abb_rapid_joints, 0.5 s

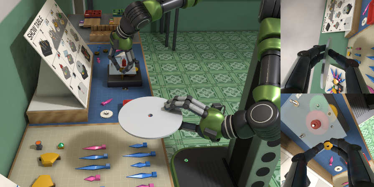R joints -27 5 75 -37 -63 -110, 498 -71 81, -2 0 -100, -86 51 1, 14, tips 0 -16 144, 12 15 146, -12 15 145. L joints 66 -13 77 61 -80 -115, 384 335 177, 88 -45 17, 15 -8 -98, 0, tips 0 9 144, 12 -7 146, -12 -6 146. Torso joints 825. Base. Camera 528 928 625, -9 -83 -56, -100 9 2
T_ROB_R: MoveAbsJ [-27.4,5.5,75.3,-37.4,-63.4,-109.9], vmax, fine, tool0;
T_ROB_R: g_MoveTo 14.4;
T_ROB_R: Set_thumb [0.0,-16.3,143.7];
T_ROB_R: Set_index [11.5,14.8,145.5];
T_ROB_R: Set_middle [-11.5,15.5,145.5];
T_ROB_L: MoveAbsJ [66.5,-13.2,76.9,61.3,-80.3,-114.7], vmax, fine, tool0;
T_ROB_L: g_MoveTo 0.0;
T_ROB_L: Set_thumb [0.0,8.7,143.8];
T_ROB_L: Set_index [11.5,-7.2,145.5];
T_ROB_L: Set_middle [-11.5,-6.4,145.6];
Set_torso [825.1];
Set_base [0.0,0.0,0.0];

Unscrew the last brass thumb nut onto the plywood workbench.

T_ROB_R: MoveAbsJ [-24.8,1.9,80.0,-27.0,-50.2,-136.0], vmax, fine, tool0;
T_ROB_R: g_MoveTo 0.0;
T_ROB_R: Set_thumb [0.0,-1.9,137.7];
T_ROB_R: Set_index [11.5,3.4,141.0];
T_ROB_R: Set_middle [-11.5,4.2,141.1];
T_ROB_L: MoveAbsJ [66.4,-13.2,76.9,61.4,-80.2,-114.8], vmax, fine, tool0;
T_ROB_L: Set_thumb [0.0,-16.4,129.7];
T_ROB_L: Set_index [11.5,19.5,129.0];
T_ROB_L: Set_middle [-11.5,17.0,132.1];
Set_base [0.2,-0.1,0.0];
